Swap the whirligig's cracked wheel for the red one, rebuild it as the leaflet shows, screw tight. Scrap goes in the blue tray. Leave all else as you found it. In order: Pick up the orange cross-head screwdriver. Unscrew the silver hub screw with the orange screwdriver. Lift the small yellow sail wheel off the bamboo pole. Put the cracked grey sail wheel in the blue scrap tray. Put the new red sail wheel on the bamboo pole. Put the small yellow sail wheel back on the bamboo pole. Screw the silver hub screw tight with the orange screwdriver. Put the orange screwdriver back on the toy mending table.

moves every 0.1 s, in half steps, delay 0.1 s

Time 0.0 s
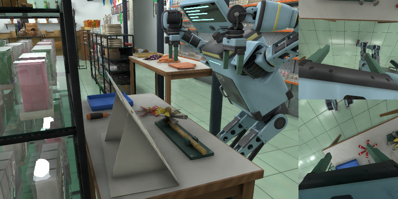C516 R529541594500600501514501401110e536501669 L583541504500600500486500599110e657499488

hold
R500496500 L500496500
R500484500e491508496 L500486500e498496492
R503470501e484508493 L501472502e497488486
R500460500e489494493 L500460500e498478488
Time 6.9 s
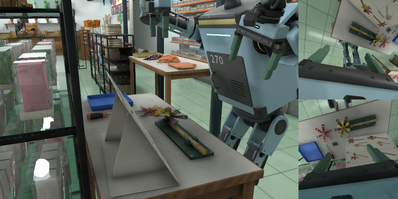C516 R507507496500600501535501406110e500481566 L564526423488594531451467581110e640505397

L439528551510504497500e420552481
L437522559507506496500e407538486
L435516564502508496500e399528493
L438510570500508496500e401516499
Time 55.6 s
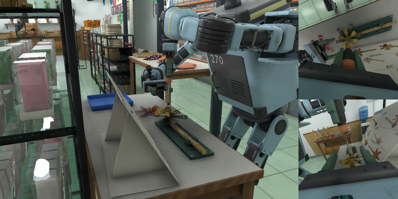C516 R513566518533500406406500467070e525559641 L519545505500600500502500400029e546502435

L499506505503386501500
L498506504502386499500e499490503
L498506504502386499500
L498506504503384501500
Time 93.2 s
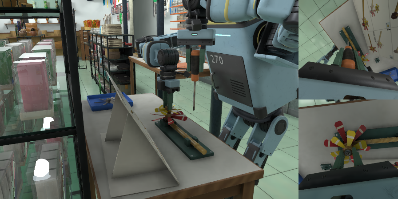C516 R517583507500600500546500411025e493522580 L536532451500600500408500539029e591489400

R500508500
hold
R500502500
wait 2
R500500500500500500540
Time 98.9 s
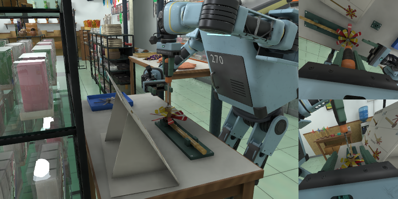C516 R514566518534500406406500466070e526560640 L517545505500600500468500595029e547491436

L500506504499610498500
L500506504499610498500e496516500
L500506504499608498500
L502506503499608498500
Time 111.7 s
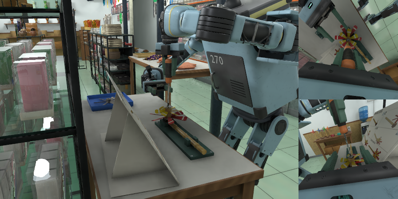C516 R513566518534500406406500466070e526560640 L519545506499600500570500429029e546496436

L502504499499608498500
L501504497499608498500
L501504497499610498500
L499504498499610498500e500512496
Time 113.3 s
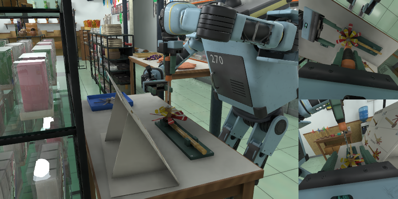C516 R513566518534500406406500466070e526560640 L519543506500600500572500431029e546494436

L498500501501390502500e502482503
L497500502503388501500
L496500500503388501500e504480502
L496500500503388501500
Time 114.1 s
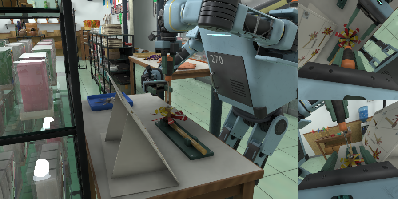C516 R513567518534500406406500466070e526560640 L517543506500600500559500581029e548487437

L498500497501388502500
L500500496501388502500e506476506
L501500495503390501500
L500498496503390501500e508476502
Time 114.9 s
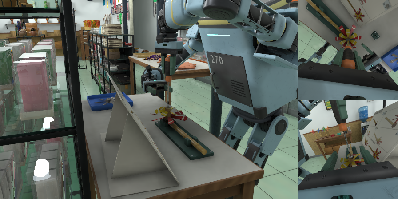C516 R513566518534500406406500466070e526560640 L518544505500600500413500548029e551477438

L500516500500484500500
L498512501500530500500
L497506499499558498500
L497506499500544500500
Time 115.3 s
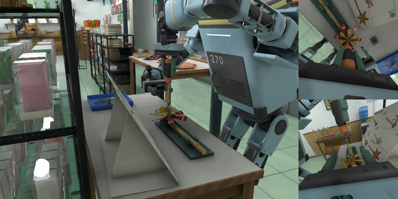C516 R514566518534500406406500466070e526560640 L517545505500600500420500559029e550479438

hold
L500506500500504500500
hold
hold
L499506503500548500500e495510503
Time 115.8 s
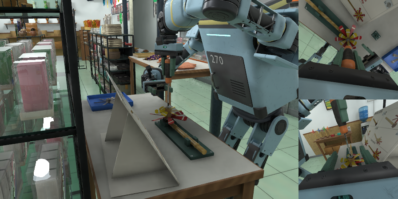C516 R514566518534500406406500466070e526560640 L517545505500600500424500565029e550479437

L498506504499594498500
L498506504499608498500
L500506504499608498500e494522497
L500506504500608500500
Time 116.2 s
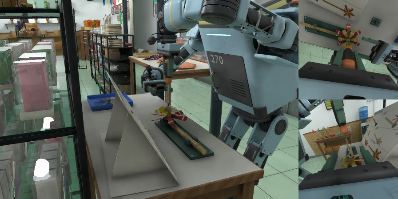C516 R513566518534500406406500466070e526560640 L517545505500600500478500598029e549483437

L500506504500610500500
L500506504499610498500e494524497
L501506506499610498500
L503506505501610497500e496518498
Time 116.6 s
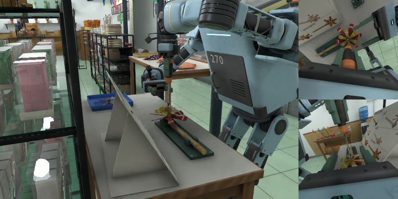C516 R514567518534500406406500466070e526560640 L517545506500600499557501582029e547488437

L504504502501610497500
L504504502501610497500
L504504502501610497500
L505504501501610497500e499518494
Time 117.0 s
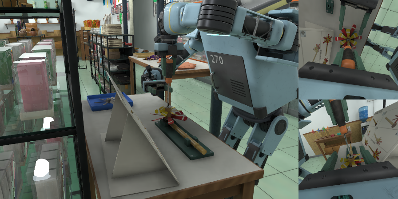C516 R513566518534500406406500466070e526560640 L518546506500600499599500514029e546492437

L504504500501610497500
L504504500501610497500
L503504498501610497500e500518496
L502504499501610497500
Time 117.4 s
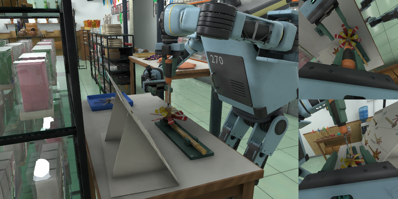C516 R513566518534500406406500466070e526560640 L519546506500600499577500437029e546495436

L502504499499610498500
L502504499499610498500
L501504497499610498500e501512495
L500504496501610497500
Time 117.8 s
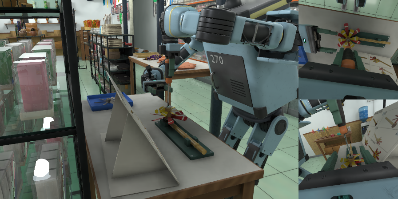C516 R513566518534500406406500466070e526560640 L519546506500600499506499400029e546497436

L498502497501600497500
L500494500500558500500
L501484502500512500500
L501484502503488501500
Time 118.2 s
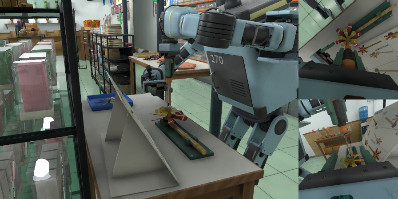C516 R513566518534500406406500466070e526560640 L519545505500600499452499412029e546498435

L500492500503476501500
L500498500500442500500e501486502
L499500503500406500500
L500500504501392502500
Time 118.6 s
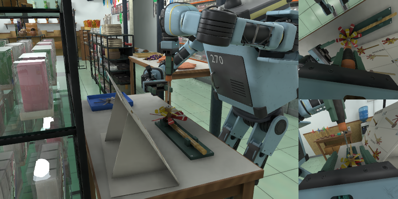C516 R513566518534500406406500466070e526560640 L519543505500600500485500401029e546496435

L500500504503390501500e503480501
L499500503503390501500
L497498502501388502500
L497500502501388502500e502482503
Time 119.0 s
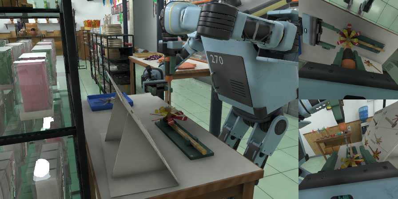C516 R513566518534500406406500466070e526560640 L519543506500600500564500423029e547493436

L497500502501388502500
L497500502503388501500
L498500501503390501500e503480505
L497500499503390501500
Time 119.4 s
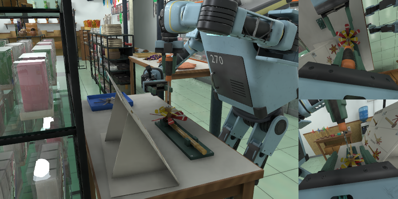C516 R513566518534500406406500466070e526560640 L518544507500600500600500499029e547489437

L496498498500388500500
L496500498500388500500e503480505
L496500498501390502500
L498500497501390502500e509474500
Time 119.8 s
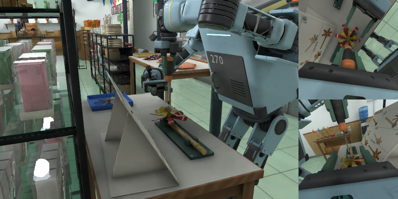C516 R513566518534500406406500466070e526560640 L517543506500600499567500574029e548485437

L500500496503388501500
L498498497502388503500
L500500496501388502500e508476502
L501500497501388502500
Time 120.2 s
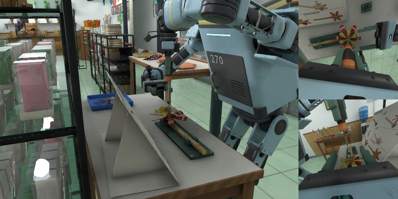C516 R513566518534500406406500466070e526560640 L517543506500600500488500599029e550479438

L502500496501390502500e509474504
L502502496501390502500
L502506496501396502500e508476507
L503514498503436501500
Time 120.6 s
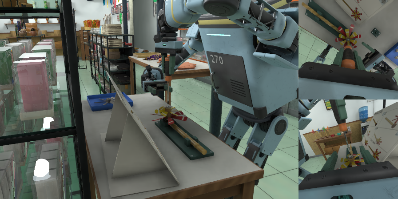C516 R513566518534500406406500466070e526560640 L517544505500600500417500557029e552474439

L500514500501484502500
L498512501500530500500
L498506501499558498500
L498506501500544500500
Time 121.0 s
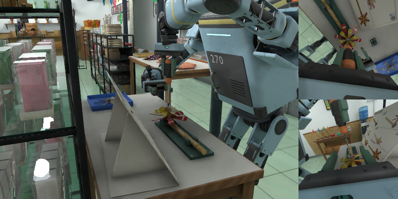C516 R514566518534500406406500466070e526560640 L518545505500600500416500555029e551476439

hold
hold
L498506501502548499500e496512498
L497506502499594498500
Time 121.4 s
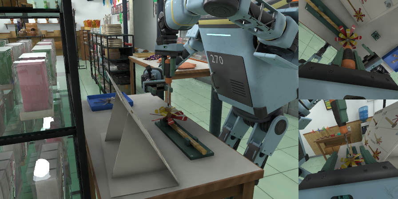C516 R514566518534500406406500466070e526560640 L518545505500600500427500568029e551477438

L498506504499608498500
L499506505499608498500e490526499
L499506505499610498500
L500506504501610497500
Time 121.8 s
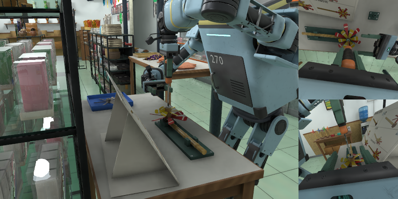C516 R513566518534500406406500466070e526560640 L517546506500600499499501600029e549482438

L500506504501610497500e495520496
L502506503501610497500
L503506505502610499500
L505504504502610499500
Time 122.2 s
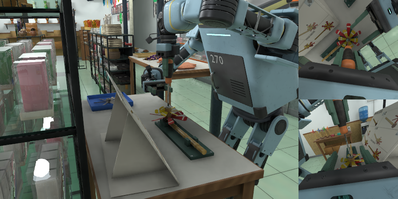C516 R513566518534500406406500466070e526560640 L517546506500600499573501569029e548486437

L504504502501610497500e497520495
L504504502501610497500
L504504502499610498500
L504504502499610498500e497520495
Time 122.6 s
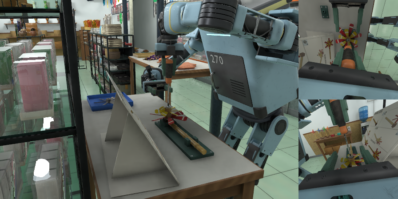C516 R513566518534500406406500466070e526560640 L518546506500600499600500493029e547490437

L504504500501608497500
L503504498501608497500
L502504499501610497500e500516496
L502504499501610497500
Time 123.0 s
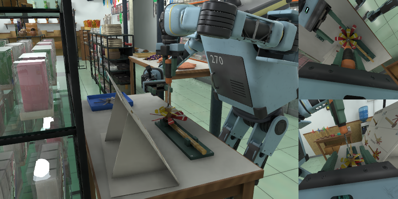C516 R513566518534500406406500466070e526560640 L519546506500600499563500423029e546494436

L501504497499610498500
L501504497499610498500
L499504498501610497500e500516496
L499502498501602497500
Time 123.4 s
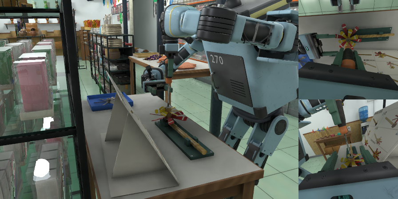C516 R513566518534500406406500466070e526560640 L519546505500600499486499401029e546497435

L499494498502560499500
L500484500503512501500
L501484502501488502500
L501490502501476502500
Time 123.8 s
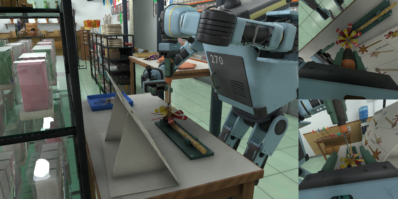C516 R513566518534500406406500466070e526560640 L519544505500600500455500411029e546497435

L501498502500442500500e501486502
L499500503502406499500
L500500504503392501500e502482503
L500500504501390502500
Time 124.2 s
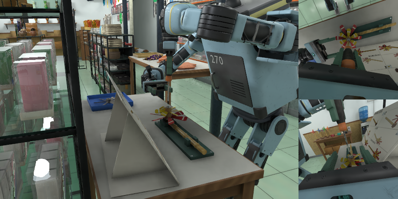C516 R513566518534500406406500466070e526560640 L519543506500600501506501400029e547494435

L499500503500388500500
L498500501500388500500e502482503
L497500502501390502500
L497500502501390502500e503478505
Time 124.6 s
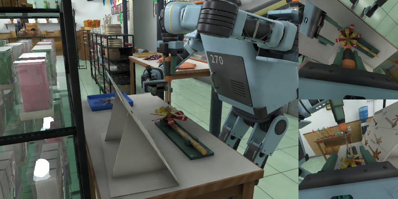C516 R513566518534500406406500466070e526560640 L519543506500600500579500439029e547490436

L497500502503388501500
L497498502503388501500
L497500499501388502500e505476504
L496500498501388502500
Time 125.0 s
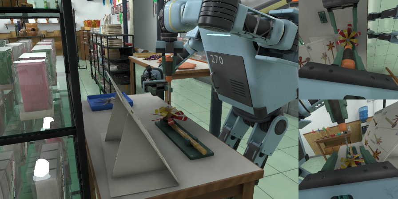C516 R513566518534500406406500466070e526560640 L518543507500600500598500520029e548486437

L496500498501390502500
L498500497501390502500e507478500
L498500497501388502500
L498500497503388501500e509472504
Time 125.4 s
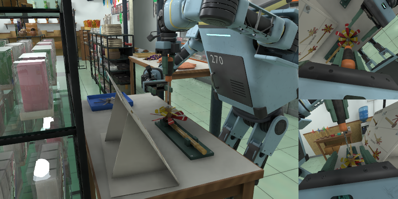C516 R513566518534500406406500466070e526560640 L517543506499600500550500587029e549481438

L498498497503390501500
L500500496501390502500
L501502495501388502500e508478502
L502500496501388502500
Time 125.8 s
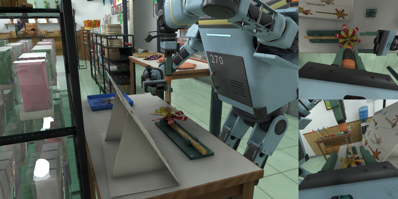C516 R513566518534500406406500466070e526560640 L517544505500600500467500594029e551476439

L502502496501388502500e513468506
L502506496501396502500
L502510499501436502500
L502514499500484500500
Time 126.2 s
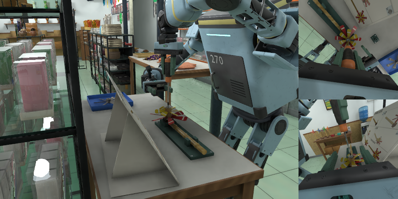C516 R513566518534500406406500466070e526560640 L517544505500600500410500543029e553471440

L500512500500530500500
L498506501499558498500
L498506501499544498500
hold
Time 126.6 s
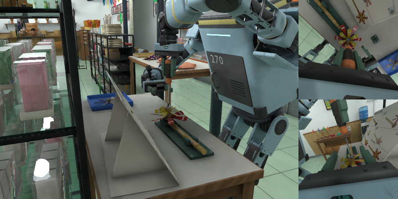C516 R514566518534500406406500466070e526560640 L517546505500600500422500563029e552474440

L500506500500504500500
hold
L500506500500508500500e500500500
L498506501500542500500e497506499
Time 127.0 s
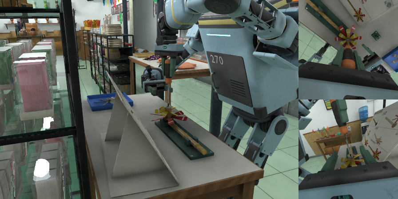C516 R514566518534500406406500466070e526560640 L517546505500600500424500565029e552474440

L499506503499578498500
L498506504499594498500
L498506504501598497500
L499506503501600497500e493524495
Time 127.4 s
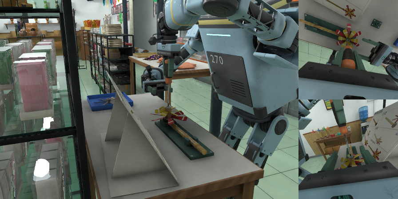C516 R513566518534500406406500466070e526560640 L517546505500600499472501596029e550478439

L500506504502598499500
L500506504500598500500
L500506504499592498500
L502506503502558499500
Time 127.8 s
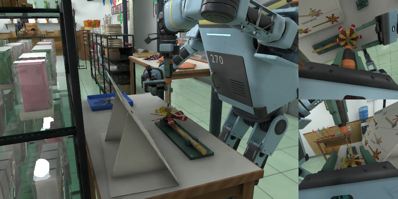C516 R514566518534500406406500466070e526560640 L517546506500600499543501590029e548483438

L501506502502522499500
hold
hold
L501504502502542499500e499506498
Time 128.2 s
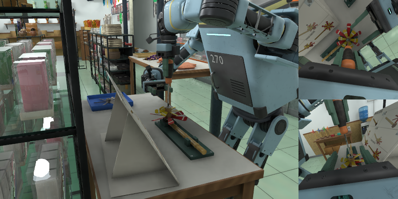C516 R514566518534500406406500466070e526560640 L517546506500600499557501582029e548483438

L502504503502574499500
L502504503502554499500
L501504502502522499500
hold
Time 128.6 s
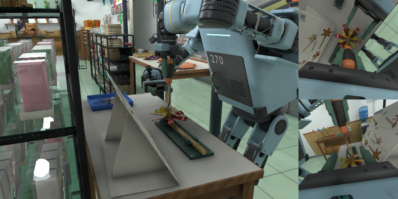C516 R513566518534500406406500466070e526560640 L517546506500600500580500560029e548485437

hold
L500504500500488500500
L500500500500468500500
L500490500500476500500
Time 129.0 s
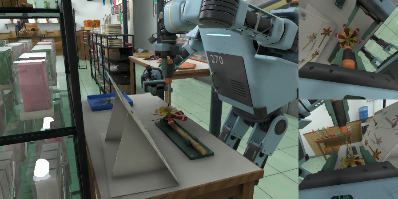C516 R513566518534500406406500466070e526560640 L517546506500600500572500569029e548484438

L500480500e505482501
L500484500
L500494500
hold
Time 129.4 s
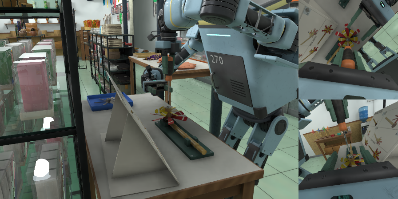C516 R513566518534500406406500466070e526560640 L517543506500600500570500572029e549482438

hold
R500500500500500500478 L500498500500518500500
L500498500500538500500
L500496500499556498500
L498494501499572498500
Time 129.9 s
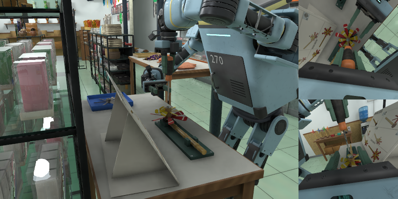C516 R513566518534500406406500466048e526560640 L517543506500600500582500557029e548484437

L498494504499588498500e496512500
L499494503499600498500
L498494501497604499500
R500496500 L498492501500606500500e497512499
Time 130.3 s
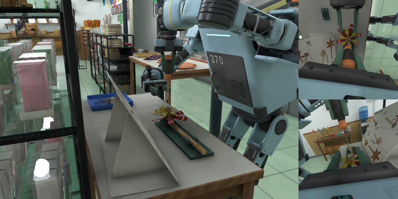C516 R513566518534500406406500466048e526560640 L517541507500600500600500490029e547488438

R499476498 L499494503499604498500e497510499
R500452496 L498492501499596498500
R499432494 L498496501499584498500
R500418488 L499494503500570500500
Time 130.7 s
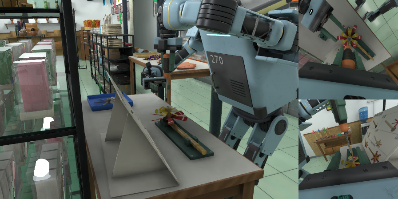C516 R513559518534500406406500466048e522556641 L517540507500600500566500424029e546491438

R510432469 L500496500498552501500
R517456449e461484465 L500498500498536501500e500498500
R519480448e467494462 L500500500500520500500
R516494459e479500468
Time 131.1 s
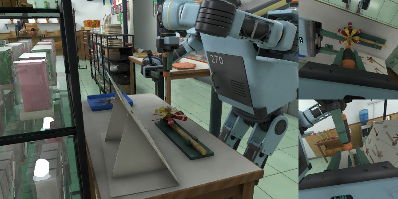C516 R515546510534500406406500466048e514552635 L517539507500600500535500406029e546491438

R509500479e490502483
R501498495
hold
hold
